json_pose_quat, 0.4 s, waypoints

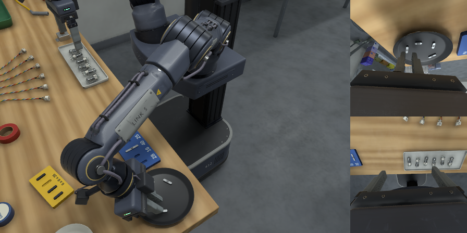R 445 5 991, 0 0 -100, 0 -100 0, 110. L 501 535 839, -43 25 -87, -51 -86 0, 15. Camera 632 780 1431, -41 -54 -74, -80 60 0
{"right": {"position": [0.445, 0.005, 0.991], "rotation": [0.001, 1.000, 0.000, -0.001], "gripper": 0.110}, "left": {"position": [0.501, 0.535, 0.839], "rotation": [0.067, -0.931, 0.258, 0.248], "gripper": 0.015}}

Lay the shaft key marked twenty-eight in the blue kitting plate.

{"right": {"rotation": [0.000, 1.000, 0.000, -0.001]}, "left": {"position": [0.502, 0.540, 0.836], "rotation": [0.070, -0.931, 0.258, 0.248]}}
